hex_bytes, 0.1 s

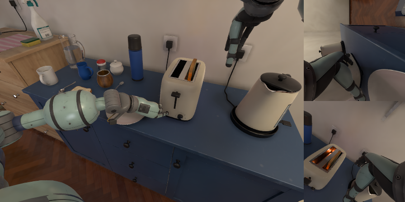R 227 167 398, 0 100 0, 39 0 92, 96, tips 15 -12 123, 21 106 124, 4 106 125, -13 107 122. L 9 440 448, 26 58 77, -92 -10 38, 72, tips 15 12 123, 16 -106 124, 6 -43 74, -10 -40 67. Camera 488, 0 66 75, 100 0 0

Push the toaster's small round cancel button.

800800800800800800000800800800800800800800800800800800800800800800800800800411800800800800800800800800800800800800
